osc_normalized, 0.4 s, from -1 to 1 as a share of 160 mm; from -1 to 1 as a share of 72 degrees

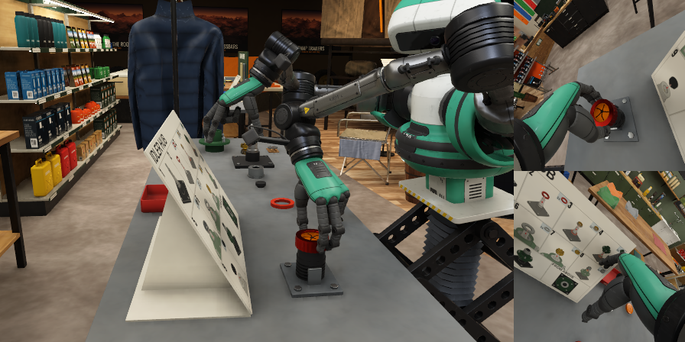R 553 7 1060, 0 0 -100, 100 0 0, 96, tips 15 -12 123, 23 106 124, 6 106 125, -10 40 66, -21 39 60. L 440 284 935, 1 0 -100, 32 -95 0, 49, tips 14 -15 124, 23 -80 125, 5 -78 125, -10 -42 56, -22 -42 51. Base. Camera 643 950 1249, -14 -95 -27, -99 14 2

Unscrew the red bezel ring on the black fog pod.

[0.000, 0.000, 0.000, 0.000, 0.000, 0.000, -1.00, 0.000, 0.000, 0.000, 0.000, 0.000, 0.000, 0.000, 0.000, 0.000, 0.000, 0.000, 0.000, 0.000, 0.000, 0.000, -0.024, 0.009, -0.002, 0.001, 0.004, -0.024, 0.23, -0.055, 0.221, 0.057, 0.011, -0.131, 0.025, -0.004, -0.114, 0.034, 0.000, 0.000, 0.000, 0.000, 0.000, 0.000, 0.000, 0.000, 0.000]
